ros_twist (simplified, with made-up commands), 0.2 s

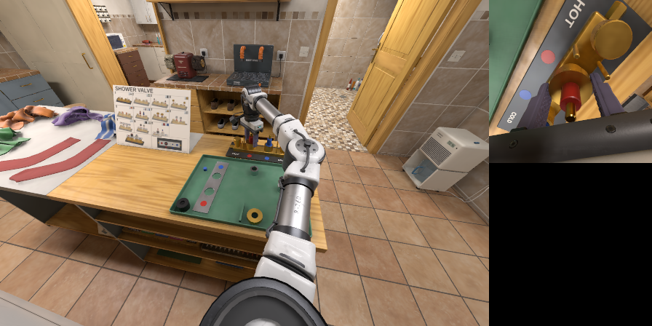R 897 155 929, 1 -2 -100, 65 76 -1, 52. Base. Camera 251 21 1381, 72 19 -67, 25 -97 0

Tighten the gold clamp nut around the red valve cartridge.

twist: {linear: {x: 0.000, y: 0.001, z: -0.001}, angular: {x: 0.06, y: -0.03, z: -2.09}}
gripper: {position: 0.042}
cmd_vel: {linear: {x: 0.000, y: 0.000}, angular: {z: 0.00}}
